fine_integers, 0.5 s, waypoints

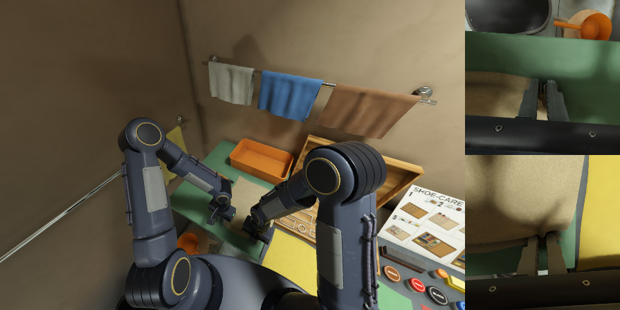R 277 -13 14, -10 3 -99, -26 -96 0, 10. L 321 144 14, -10 3 -99, 26 96 0, 10. Base. Head 15 45. Camera 51 22 736, 68 18 -71, 26 -97 0
27742,-1251,1436,-30926,4132,1581,967,32095,14419,1407,-4046,-30148,-199,1002,0,0,0,2602,7865

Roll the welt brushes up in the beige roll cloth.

27540,-2463,1638,-30927,4105,1515,4023,32476,15529,1840,-4041,-30123,-216,4132,-18,3,0,2631,7861
